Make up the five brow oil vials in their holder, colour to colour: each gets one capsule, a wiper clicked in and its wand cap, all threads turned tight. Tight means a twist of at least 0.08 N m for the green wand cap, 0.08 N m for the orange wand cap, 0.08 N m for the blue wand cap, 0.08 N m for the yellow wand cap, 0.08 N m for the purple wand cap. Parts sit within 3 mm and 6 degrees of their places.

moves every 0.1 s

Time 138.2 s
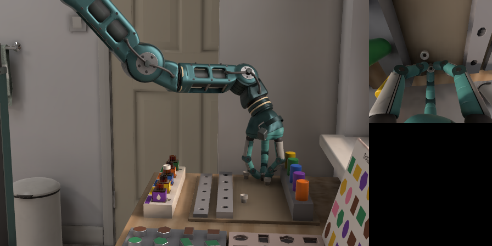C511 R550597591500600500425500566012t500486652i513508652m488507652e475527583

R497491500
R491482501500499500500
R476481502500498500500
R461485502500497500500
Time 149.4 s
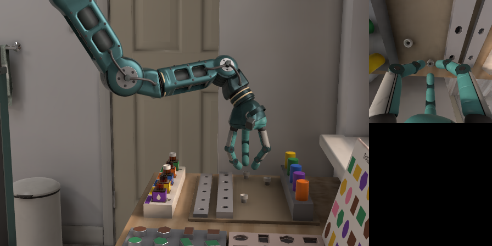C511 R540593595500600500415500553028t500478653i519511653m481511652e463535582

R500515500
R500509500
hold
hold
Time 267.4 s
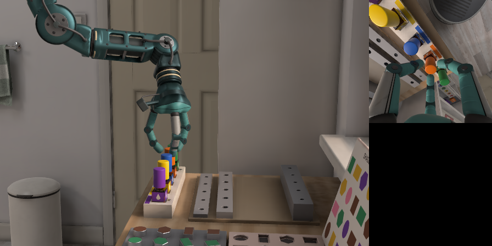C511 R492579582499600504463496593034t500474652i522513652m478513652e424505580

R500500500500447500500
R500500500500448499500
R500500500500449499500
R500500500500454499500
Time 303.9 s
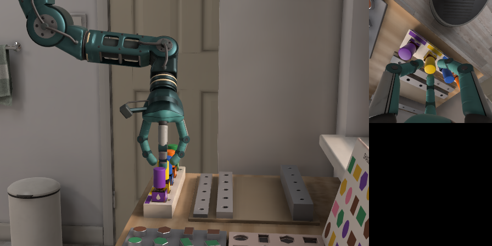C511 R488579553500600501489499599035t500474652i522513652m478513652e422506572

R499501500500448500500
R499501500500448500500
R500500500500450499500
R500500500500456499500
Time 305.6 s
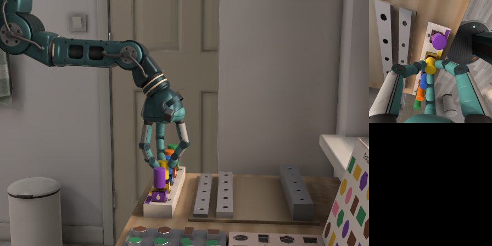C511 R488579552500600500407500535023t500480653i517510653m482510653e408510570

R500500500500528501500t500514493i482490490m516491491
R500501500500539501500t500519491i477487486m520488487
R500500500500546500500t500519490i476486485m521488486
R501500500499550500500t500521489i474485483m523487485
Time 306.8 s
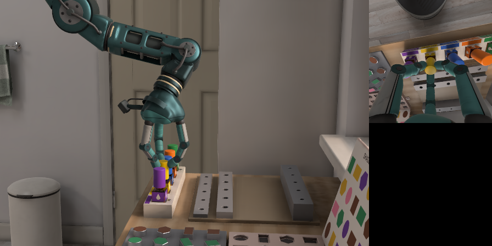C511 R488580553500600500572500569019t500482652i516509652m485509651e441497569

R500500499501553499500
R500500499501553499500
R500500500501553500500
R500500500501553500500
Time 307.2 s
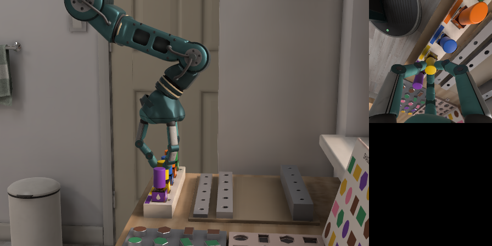C511 R488580553500600500599500489019t500482652i516509652m485509651e449491562

R501500499500553500500
R500501500500553500500i472482480
R500501500500553499500i472482480
R500500499500553498500i472482480
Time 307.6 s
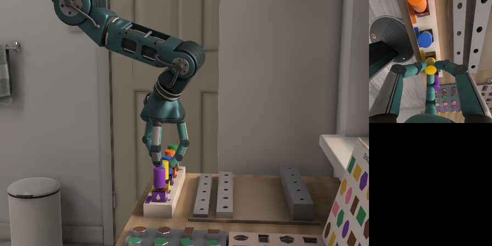C511 R488580552499600499562500422019t500482652i516509652m485509651e442495557

R500500500500553499500i472482480
R500500500500553499500i472482480
R501501500500553499500i472482480
R500501500500553498500i472482480
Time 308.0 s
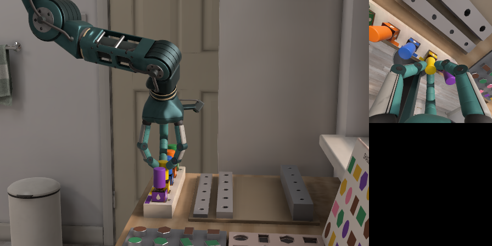C511 R488580552498600500489499401019t500482652i516509652m485509651e428503559

R500500500500553498500i472482480
R500500500500553499500i472482480
R500500500500554499500i472482480
R500500500499553499500i472481480
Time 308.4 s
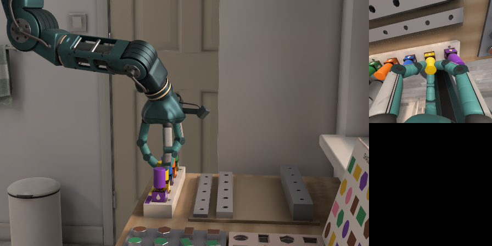C511 R488580552498600500422499438019t500482652i516509652m485509651e415508564

R500500500499551499500i472481480
R500500501499546499500i472481480m526484482
R500500501499539499500i472481480m526484482
R501499500499524499500i472481480m526484482
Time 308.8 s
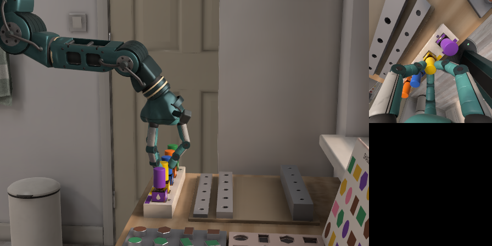C511 R488580552499600500400499501019t500482652i516509652m485509651e408510569

R501499500500509499500i472481480m526484482
R500499500500502499500t500520490i477484484m521487486
Rt500517492i480485487m518489489
Ri480485487m518489489
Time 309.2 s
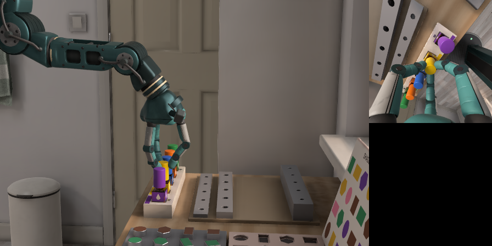C511 R488580552500600500400500509019t500482652i516509652m485509651e408510569

Rt500513494i485488491m514491492
Rt500505498i495496498m505497498
Rt500499500i501500500m499500500
R500500500500499500500
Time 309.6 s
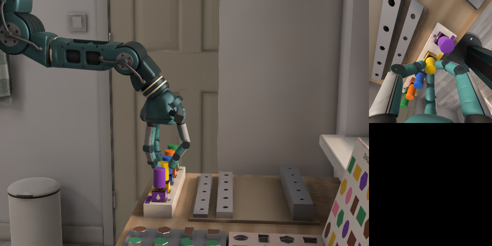C511 R488580552500600500400500509023t500480653i517510653m483510652e407510569

Rt500499499i501501499m499501499
Rt500498499i501501499m499501499
R500499500500497500500t500495500i504503500m496502500
R500499500500485500500t500495500m495503501
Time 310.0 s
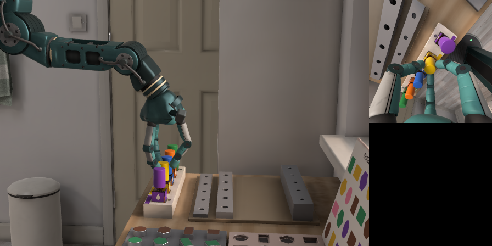C511 R488580553500600500400500504029t500476652i520512652m481511651e408510569

R500500500500472500500m497502501
R500500500500461500500t500499500m498501501
R500500499500454500500
R501500499500450500500
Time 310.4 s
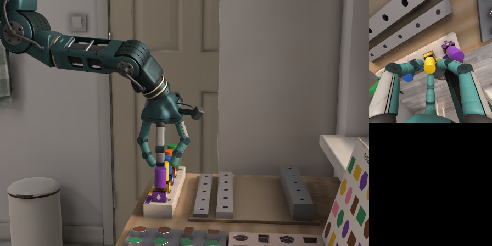C511 R488580552500600499416499446034t500474652i522513653m478513653e411509566

R501500499501448500500
R501500500501447500500
R501500500500448500500
R501500499500448500500
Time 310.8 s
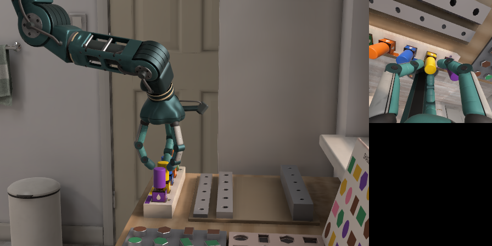C511 R488580552500600499479499402034t500474652i522513653m478513653e424505560

R500499499500448500500
R500499500500448501500
R500500501500448501500
R501500500500448500500
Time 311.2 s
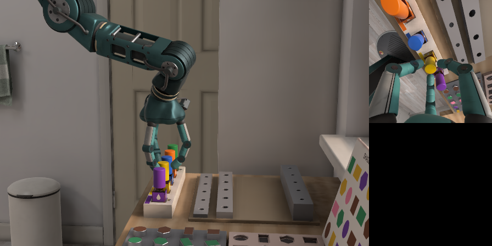C511 R488580552500600500554499416034t500474652i522513653m478513653e438497557

R501500501500448500500
R500499501500448501500
R500499501500448501500
R500500500500448500500
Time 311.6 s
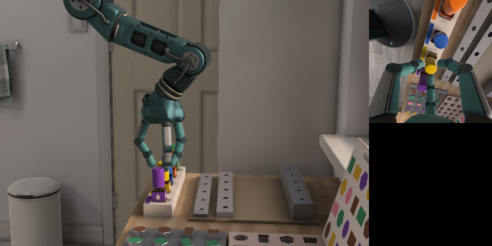C511 R488580552500600500598500479034t500474652i522513653m478513653e448491560

R500500500500448500500
R500500500500448500500
R500500501500448500500
R499500501500447500500
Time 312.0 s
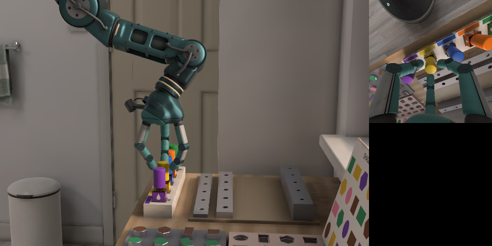C511 R488580552500600501584500554034t500474652i522513653m478513653e444495567

R499500500500448500500
R499500500500448500500
R500500500500448500500
R499500500500448500500
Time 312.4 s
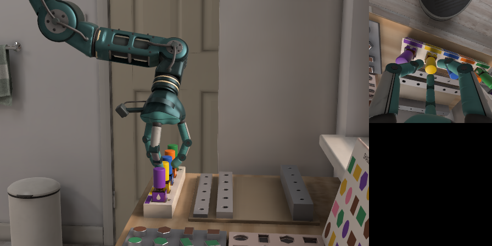C511 R488580552500600501530499595034t500474652i522513653m478513653e431503571

R499501501500448499500
R499501501500448499500
R499500500500448500500
R499500500500449500500
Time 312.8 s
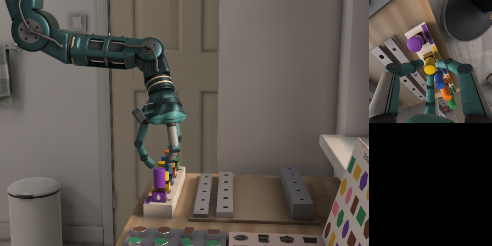C511 R488580553499600500445499584034t500474652i522513653m478513653e416508571

R500500499500451499500
R500500499500455499500
R500500499500462499500
R500500500500476499500
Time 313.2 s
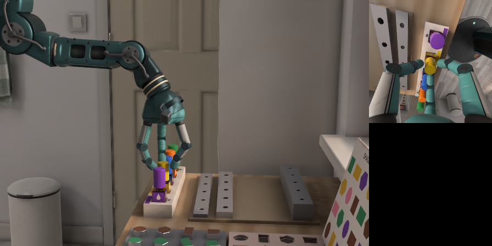C511 R488580552500600500407500537034t500474652i522513653m478513653e408510570

R500500500500490500500
hold
hold
R500500500500501500500t500501500i498499500m502499500
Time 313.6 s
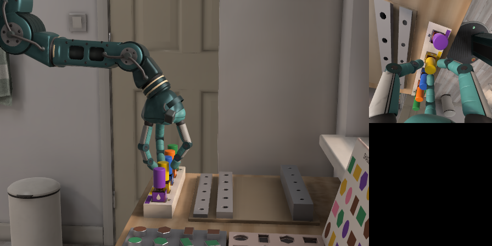C511 R488580552500600500406500533034t500474652i522513653m478513653e408510570

Rt500504500i495497500m505497500
hold
R499500500500501500500t500504501i495497500m505497500
Rt500504501i495497500m505497500
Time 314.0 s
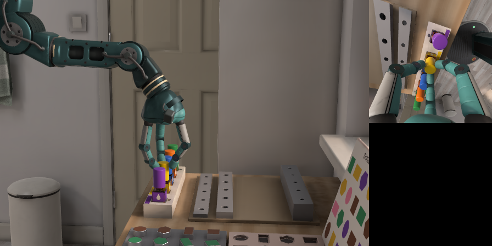C511 R488580553500600500406500534024t500479653i517510653m483510653e408510570

R500500500500503500500t500505500i499500500m501500500
R500500500500514500500t500502499i498499499m502499499
R500501500500528500500t500510495i486492492m514492492
R500501500500539500500t500518490i475486484m525486484
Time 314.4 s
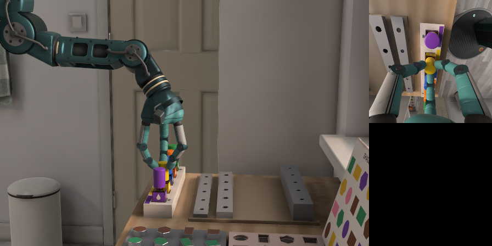C511 R488580552500600500420500559021t500481652i516509652m484509652e409510570

R500500500500546500500t500524486i469482477m531482477
R501500500500550500500t500523487i470483478m530483478
R501500500499552500500m530483479
R501500500499553500500i470483479
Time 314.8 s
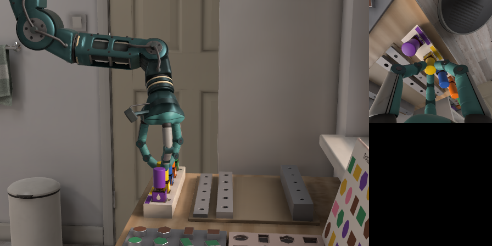C511 R488580552500600500482500598019t500482652i515509652m484509652e419507571

R501500500500553501500i470483479
R501500500500552501500
R501500500500552500500
R501499499500553500500
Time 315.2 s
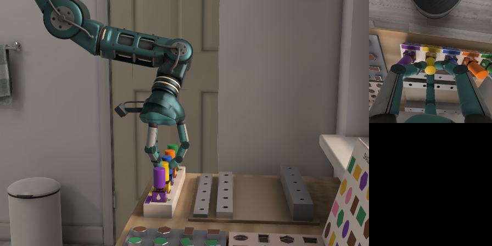C511 R488580553500600500557500582019t500482652i515509652m484509652e434501571

R500499499500553500500
R500500500500552500500
R500500500501552500500
R500500499501553500500
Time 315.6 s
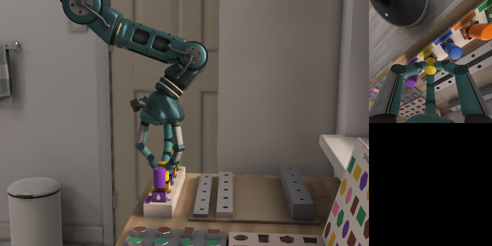C511 R488580553500600499598500518019t500482652i515509652m484509652e446493565

R500500499501553500500
R500500500501553500500
R500500500501553500500
R500500500500553499500
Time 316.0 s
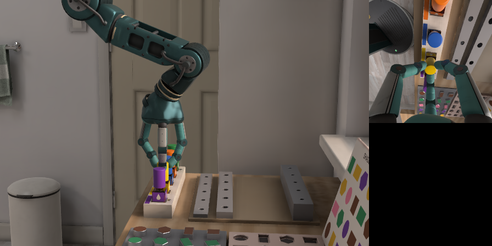C511 R488580552499600499582500443019t500482652i515509652m484509652e448491559

R500501500500553499500
R500501500501553499500
R500501500501553499500
R500500500500553499500i470484479m530484479
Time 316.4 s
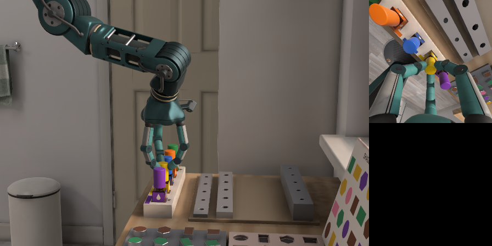C511 R488581552499600500518500402019t500482652i515509652m484509652e436499557

R500500500500553499500i470484479m530484479
R500500500500553499500i470484479m531484479
R500500501500553499500i470484479m531484479
R500500501500553499500i470484479m531484479
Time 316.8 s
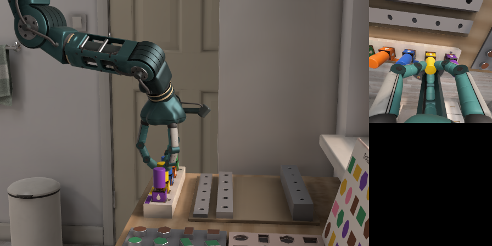C511 R488581552498600500443499418019t500482652i515509652m484509652e421506561

R500500500499553498500i470484479m531484479
R501500500499553498500i470484479m531484478
R501500500499551499500i469484479m531484478
R500500500499546499500i469484479m531484479
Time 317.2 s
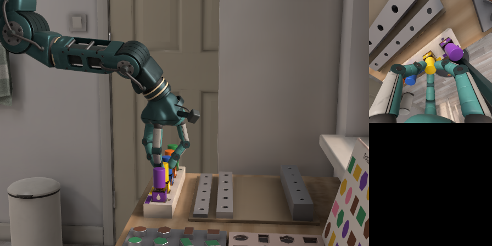C511 R488581552498600500402498479019t500482652i515509652m485509652e411509567

R500500500499539499500i469484479m531484479
R501500500500525498500i469484479m530485479
R501500500500511499500i471485479m530485478
Ri471486480m530484478
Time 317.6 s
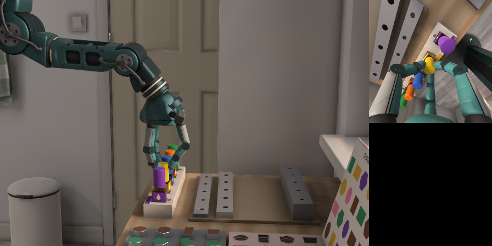C511 R488581552499600500400499507019t500480652i514508652m485509652e408510569

Ri472486480m530485479
Rt500521489i475487484m526487483
Rt500509496i489494494m512494494
Rt500499500i500500501m500500501
Rt500499500i501501500m499501500
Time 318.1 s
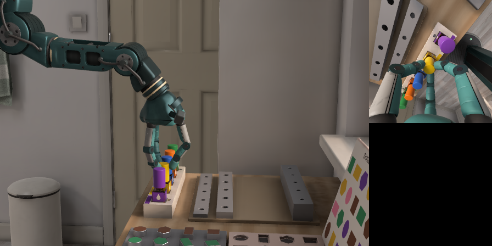C511 R488581552499600500400499508022t500478653i515509652m484509653e408510569

Rt500499500i501501500m498501500
R501500500t500499499i502501499m498501499
Rt500497499i504502499m496502499
Rt500496500i506504500m495503500
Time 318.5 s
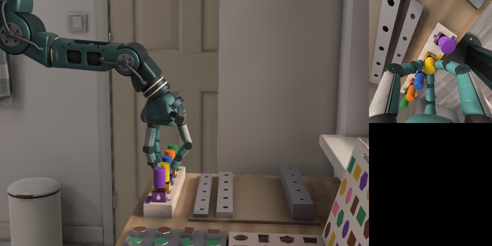C511 R488581552499600500400499509028t500476652i518510652m481511652e408510569

hold
Rt500500501i503502501
hold
Rt500501500
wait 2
R500499500
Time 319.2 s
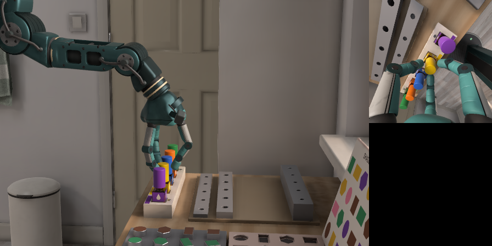C511 R488581552499600500400499509035t500475653i522513653m478513652e408510569

R500493500500489500500
R500485500500476500500
R499484494500465501500
R499488486500457501500
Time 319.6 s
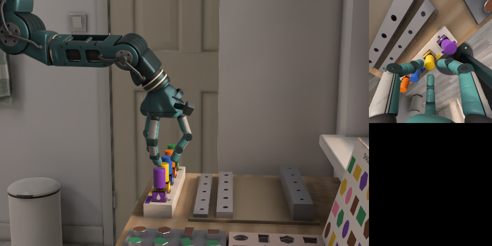C511 R488576552499600499403499478035t500475653i522513653m478513652e409510568

R499493480500452501500
R498497476500450501500
R498501475500450501500
R498504476500450501500
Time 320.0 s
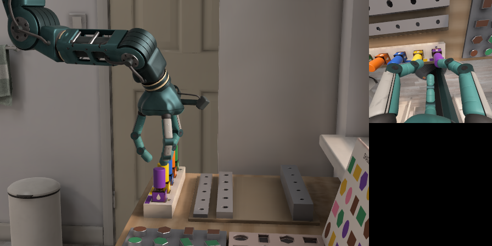C511 R487574542498600498442497418035t500475653i522513653m478513652e420506559

R499509484499449500500
R500514493499450500500
R500512499499454500500
R500505501500460500500
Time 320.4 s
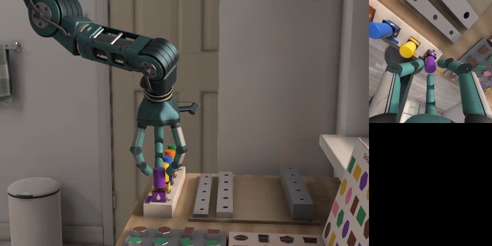C511 R487579537501600496512496401035t500475653i522513653m478513652e433499551

R500501501500458500500
R500499500500452500500
R500499500500448500500
R500500500500447500500
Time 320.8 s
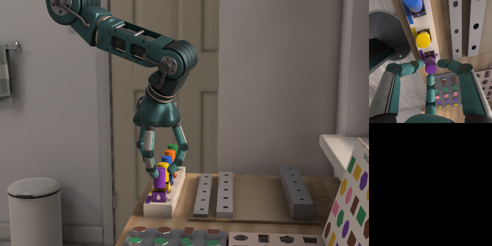C511 R486579537503600498573496432035t500475653i522513653m478513652e443493551

R500500501500447500500
R501500501500447500500
R500500501499447500500
R500500500499447500500
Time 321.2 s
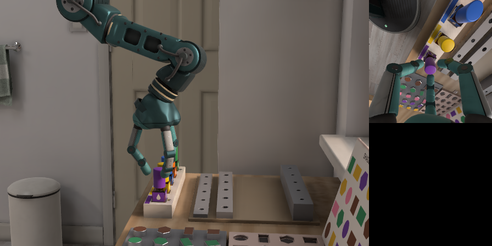C511 R487579538504600501600496505035t500475653i522513653m478513652e445493556

R500500500500447500500
R500500500500447500500
R499500500499447500500
R499500500499447500500
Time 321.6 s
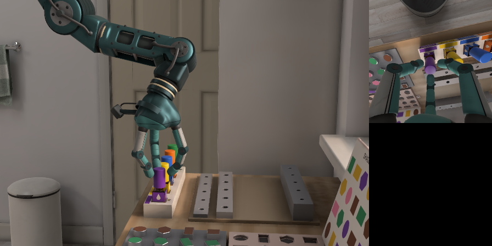C511 R487579538502600503566496575035t500475653i522513653m478513652e436500563

R500500501500447500500
R500500501500447500500
R499500500500447500500
R499500500500447500500
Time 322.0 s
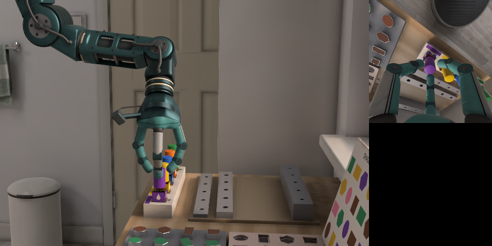C511 R487579538499600504492496600035t500475653i522513653m478513652e423506566

R499500500500448499500
R500500500500449499500
R500500500500453500500
R500500499500459500500
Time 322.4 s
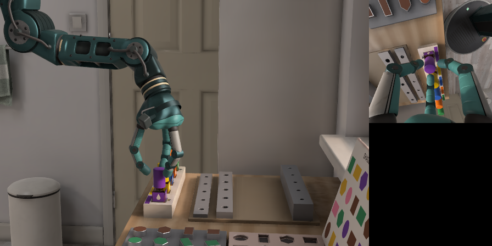C511 R487579538497600503432496573035t500475653i522513653m478513652e413509567

R500500499500472499500
R500500499500488499500
hold
R500500500
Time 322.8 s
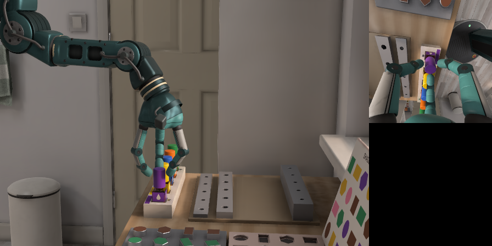C511 R487579538497600502412497546035t500475653i522513653m478513652e411509566

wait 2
Rt500504500i497498500m503498500
R500501500t500505500i496497500m504497500
Rt500505500i495497500
Rt500505500i495497500m505497500
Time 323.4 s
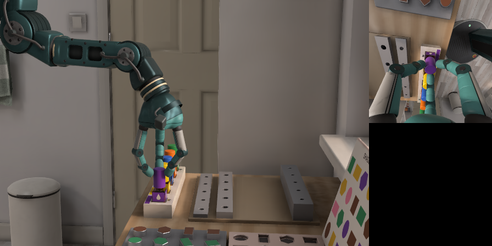C511 R487579538497600502412497547026t500479653i519511653m481511653e412509566

R500500500500501501500t500505500i495497500m504497500
R500500500500503501500t500501500i499500500m505497500
R499500500500515500500t500509496i488493494m511494494
R499501500500528500500t500518490i477487485m522488486
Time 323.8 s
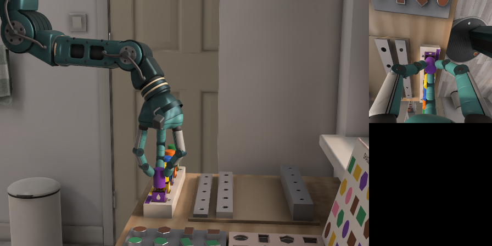C511 R487579538497600502417496555022t500481653i517510653m484509653e412509566

R500501500500539500500t500519490i476486485m523487485
R500500500500546500500t500517491i478487486m520488487
R500500500499550500500t500518490i476486484m523487485
R501500500499552500500t500521488i473484481m526485482
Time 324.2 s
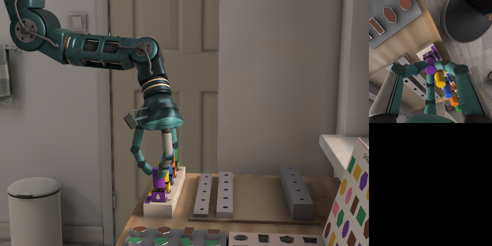C511 R486580538499600504467496594020t500483652i516509652m484509652e418507567

R501500500500553500500t500523487i471483479m528484480
R500500500500553500500
R500500500500552501500
R500500500500552501500
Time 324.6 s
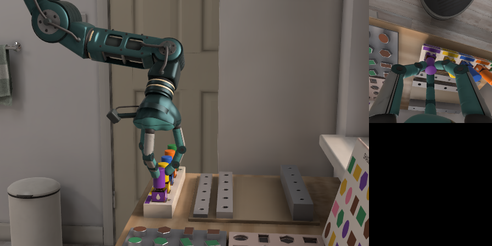C511 R487580538502600503544496590019t500483652i516509652m485509652e432502565

R500500500500552500500
R500499500500552500500
R500499500500552501500
R500500500500552501500
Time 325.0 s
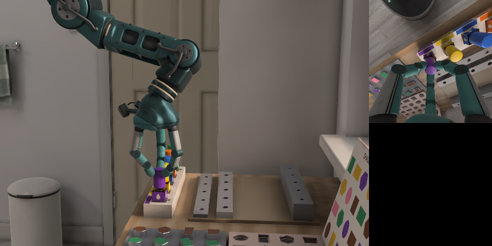C511 R487580538503600501591496541019t500483652i516509652m485509652e443494559

R500500500500552500500
R500499499500552500500
R500499499500552500500
R500500500500552500500
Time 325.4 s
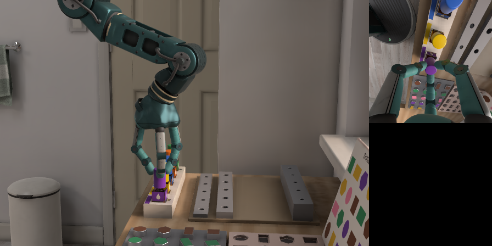C511 R487580538503600499594497465019t500483652i516509652m485509652e447490552

R500500500500552500500
R499500500500552500500
R500500500500553500500
R500500500500553500500
